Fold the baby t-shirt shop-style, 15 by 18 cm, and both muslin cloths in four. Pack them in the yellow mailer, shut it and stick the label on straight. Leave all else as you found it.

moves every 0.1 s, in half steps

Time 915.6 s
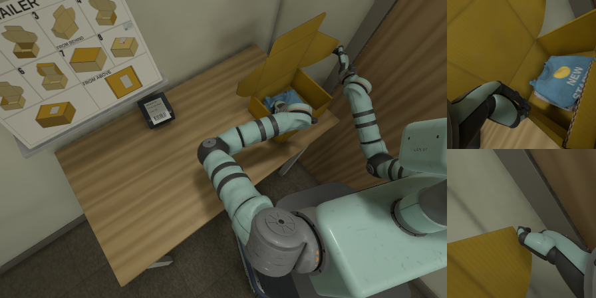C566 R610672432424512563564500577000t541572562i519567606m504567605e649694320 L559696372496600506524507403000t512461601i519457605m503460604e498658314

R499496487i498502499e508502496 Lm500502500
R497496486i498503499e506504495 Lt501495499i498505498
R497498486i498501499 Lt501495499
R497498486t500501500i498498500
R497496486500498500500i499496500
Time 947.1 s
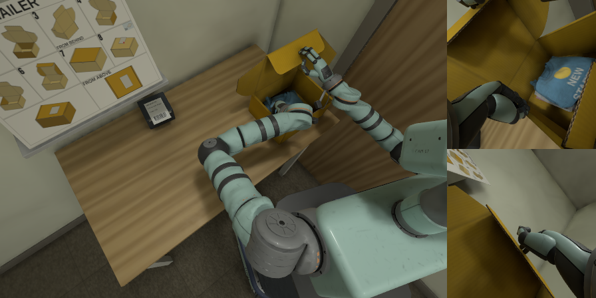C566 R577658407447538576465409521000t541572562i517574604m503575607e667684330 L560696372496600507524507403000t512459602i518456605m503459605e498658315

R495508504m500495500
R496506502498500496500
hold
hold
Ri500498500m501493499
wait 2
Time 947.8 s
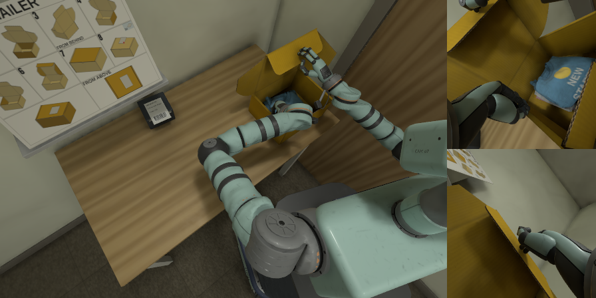C566 R577659407448540576463410522000t540572562i517573604m503576607e667683331 L559696372496600507524507403000t512459602i518456605m503459605e498658315

R496504502497498498500
R496506502495498497500
R495508504493500495500t500499500m501495500
R495510504491500496500i500498500m500494500
R494512505492500494500
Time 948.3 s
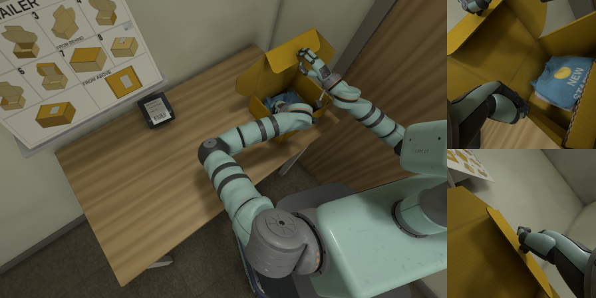C566 R577661408448544573461412526000t540572562i517572604m503576606e669681333 L559696372496600507524507403000t512459602i518456605m503459605e498658315

R493512507492500494500
R494512508492500494500
R492512509492498494500m501495500
R490514510492500494500t500501500
R490514510492500494500
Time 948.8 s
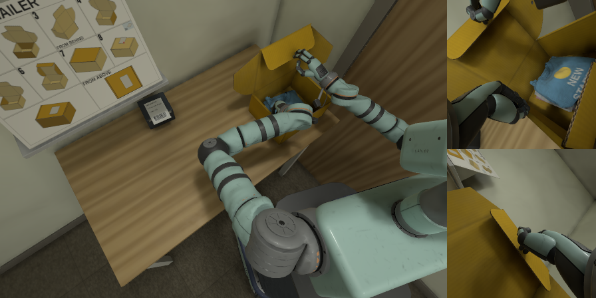C566 R575664410450551570457415531000t540571562i517571604m503574606e669677336 L560696372496600507524507403000t512459602i518456605m503459605e498658315

R490510510492500494500
R493506507
R495502504497500498500 Lt501497498i499507497
Rm500496500
R499500502 Lt500500499i500504498m500501499
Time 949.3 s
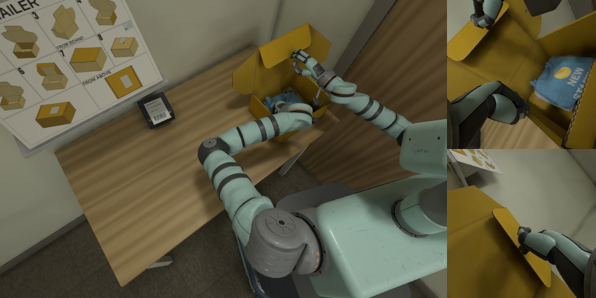C566 R574666411452555568455418534000t540572562i517571604m503573606e669675339 L559696372496600507524507403000t512459602i518456605m503459605e498658315

Lt501497499i500506498m500502499
Rm500496499 Lt501496499
Li499507498
hold
Rm500497500 Lt501496499i498507497
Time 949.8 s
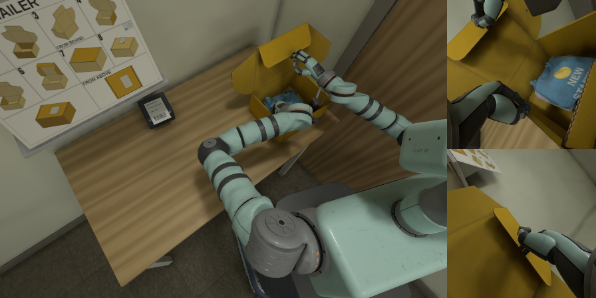C566 R574666412452555568455418535000t540572562i517571604m503569605e669675339 L559696372496600507524507403000t512459602i519456606m503460604e498658315

R499498497
R509494484502500501500m500498500
R522490469503500502500
R533486452505500503500
R540486445505500503500
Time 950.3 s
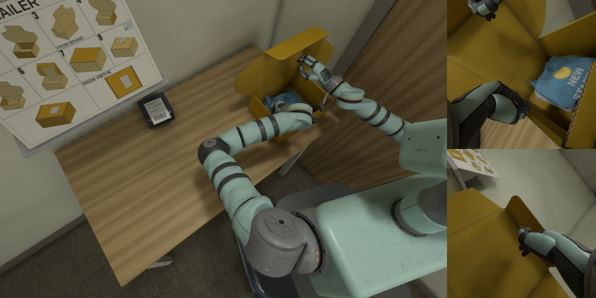C566 R580664404451553569456416533000t540572562i517571604m503566605e674677334 L560696372496600507524507403000t512459602i518456605m503460605e498658315

R538488456503500507500
R529494469500502510500
R525498478494504515500
R523500484490506522500e500528461
R521502488487506525500
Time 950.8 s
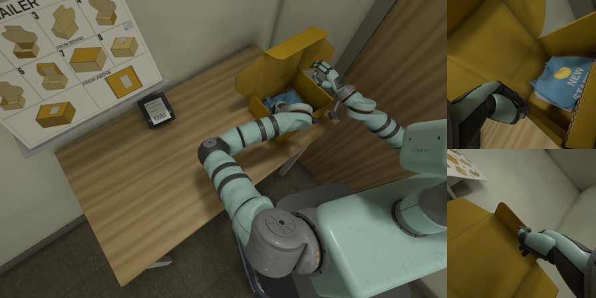C566 R588664397446549568470413539000t540572562i517571604m503566605e680683323 L560696372496600507524507403000t512459602i518456605m503459605e498658315

R520504489486506524500
R520504492486506524500
R519504494486506524500
R521506495487506522500
R519506496487506522500
